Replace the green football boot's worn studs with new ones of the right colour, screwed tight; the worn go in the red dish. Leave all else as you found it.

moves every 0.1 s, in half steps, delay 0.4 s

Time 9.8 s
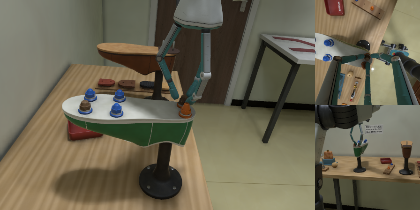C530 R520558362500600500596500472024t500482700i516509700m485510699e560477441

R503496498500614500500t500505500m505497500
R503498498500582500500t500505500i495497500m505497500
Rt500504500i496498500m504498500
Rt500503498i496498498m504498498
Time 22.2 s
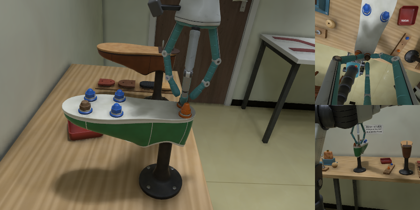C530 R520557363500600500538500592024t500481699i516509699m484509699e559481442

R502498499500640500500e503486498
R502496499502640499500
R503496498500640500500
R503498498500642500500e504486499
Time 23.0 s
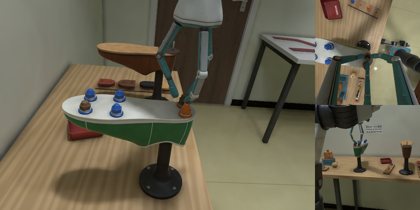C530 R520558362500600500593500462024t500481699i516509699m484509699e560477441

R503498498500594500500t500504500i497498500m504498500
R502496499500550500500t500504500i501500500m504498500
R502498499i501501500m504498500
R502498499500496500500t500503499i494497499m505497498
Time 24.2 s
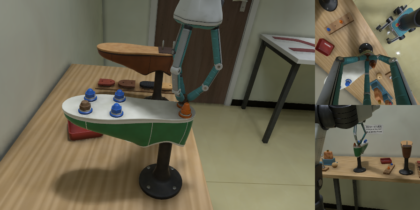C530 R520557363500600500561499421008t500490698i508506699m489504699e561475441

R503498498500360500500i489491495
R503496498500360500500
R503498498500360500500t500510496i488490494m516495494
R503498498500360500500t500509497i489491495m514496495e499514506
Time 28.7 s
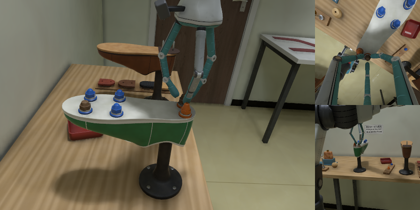C530 R520557362500600500500500600024t500481700i516509699m484509699e559483442

R502496499500630500500
R503498498500630500500e504486499
R502498499500630500500
R503498498500630500500
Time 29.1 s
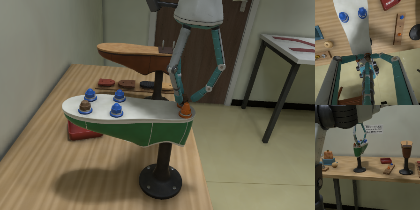C530 R520557362500600500577500564024t500481700i516509699m484509699e560480442

R503496498500630500500
R502498499500630500500e506484501
R502498499500632500500
R502498499500632500500t500503500i498499500m502499501
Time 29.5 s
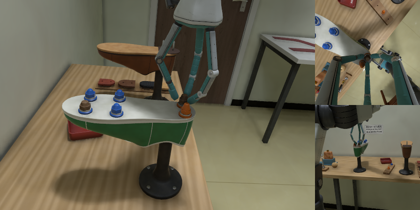C530 R520557362500600500600500492024t500481700i516509699m484509699e560477441

R503498498500630500500t500506500i496498500m506496501
R502496499500622500500m504498500e504488499
R503496498500586500500t500506500i496498500m505497500
R503496498500546500500t500504500i496498500m504498500
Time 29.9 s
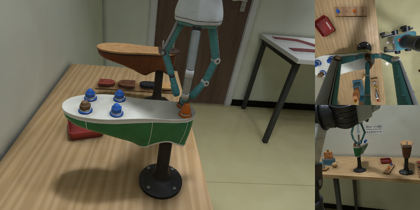C530 R520557362500600500565500424024t500482700i516509699m484509699e561474441

R503498498t500502499i499499499m502499499
R503498498500496500500t500507497i492495497m509495496
R503498498500454500500t500514494i484491493m516490492
R503498498500408500500t500517493i480489491m520488490e499512506
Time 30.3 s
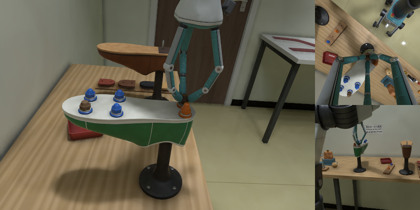C530 R520557362500600500509500400013t500487700i512507699m489506700e561472440

R503498498500376500500m520489491
R503496498500364500500t500510496i489491495m515494494
R503496498500362500500t500510497i490490495
R503496498500360500500i489490495m516494494e498518507
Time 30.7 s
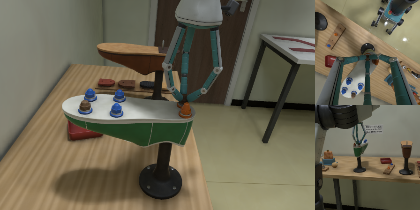C530 R520557362500600500509500400009t500489699i510506699m490505699e561472440

R503496498501360502500t500513496i486489494m518493493
R503496498501360502500t500515495i484488493m520492492
R503498498501360502500t500513495i486489493m518493492
R503498498500360500500t500511496i488490494m516494494e498516504
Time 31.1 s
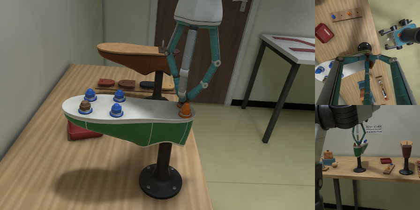C530 R520557362500600500582500443009t500489699i509506699m490504699e560476441

R503498498500360500500
R503496498500360500500i489490495m515495495
R503498498500360500500t500512496i487489494m517494494
R502498499500360500500t500510497i489490495m515495495e498516504
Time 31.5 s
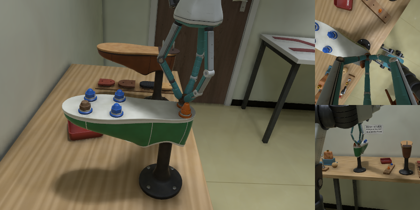C530 R520557362500600500599500512009t500490699i509506699m490504699e560478441

R502498499500360500500t500512496i487489494m516493493
R502498499500360500500t500510496i489490494m515494494
R502498499500362500500
R502496499498362501500t500511496i488489494m516494494e502510506
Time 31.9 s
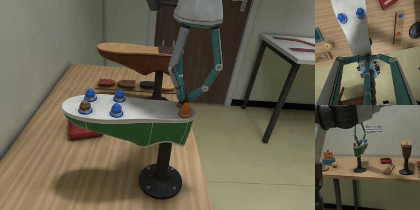C530 R520557362500600500557500582009t500490699i510506699m491505699e559481442

R502496499498360501500t500510497i489490495m515494494
R503496498498360501500
R502496496500360500500
R502496496500360500500t500512496i487489494m517493493
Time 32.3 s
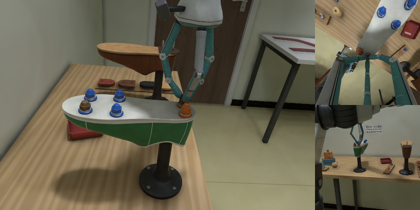C530 R520557362501600500468500595009t500489699i510506698m491505699e559483442

R502496496500360500500t500511496i488490494m516493493e498512501
R503496498500360500500t500513495i486489493m518492492
R503496498500360500500t500514494i484488492m520491491
R503496498500368500500t500511496i487490494m516493493e502506506
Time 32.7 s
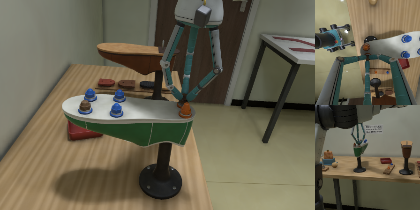C530 R520557363500600500413500550009t500489699i510506699m491505699e559485442

R503496498500404500500t500504499i496496498m505497498
R503496498500444500500t500499500i501500500m499500500
Rt500498500i501501500m499501500
Rt500498500i502501500m499501500
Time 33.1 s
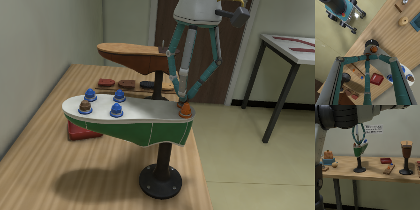C530 R520557363500600500405500469009t500490699i510506698m491505699e558487442

R503498498t500498500i502501500m499502500
Rt500496500i504502500m496503500
Rt500495500
Ri503501501
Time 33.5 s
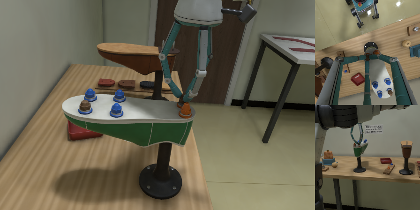C530 R520557362500600500428500431013t500488699i511507699m489506699e558487442

R502498499501508502500
R502500499501546502500m499501500
R502500499500590500500t500500501
R502500499500622500500
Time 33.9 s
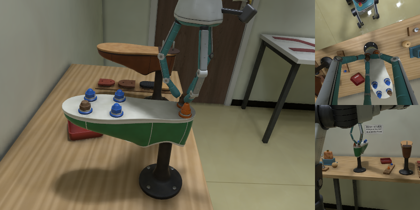C530 R520557362501600500428500431021t500483699i515509699m485508699e558487442

R502498499500634500500
R503498498500638500500e504490502
R503498498500640500500
R503496498500640500500
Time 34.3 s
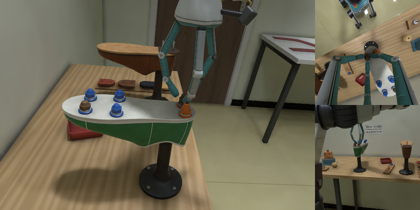C530 R520557362500600500410500457024t500482699i516509700m484509699e558487442

R503496498500640500500e505488504
R503498498500638500500
R502498499501638502500
R502498499501638502500
